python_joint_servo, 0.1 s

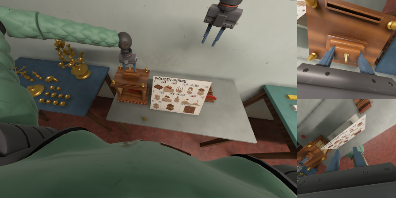R joints 111 52 -97 121 -75 91 91, 639 -195 1330, 0 0 -100, -38 -92 0, 36. L joints 101 52 -116 119 87 -71 66, 667 233 1072, 0 0 -100, -1 100 0, 61. Torso joints 846. Base. Head 9 59. Camera 131 11 1590, 51 8 -86, 16 -99 0
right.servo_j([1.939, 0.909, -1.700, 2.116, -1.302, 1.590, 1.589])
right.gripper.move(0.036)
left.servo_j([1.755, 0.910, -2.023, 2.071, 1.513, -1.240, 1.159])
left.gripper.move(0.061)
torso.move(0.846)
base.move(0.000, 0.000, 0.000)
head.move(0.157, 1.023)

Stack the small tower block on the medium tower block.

left.servo_j([1.754, 0.910, -2.022, 2.070, 1.514, -1.240, 1.158])
left.gripper.move(0.076)
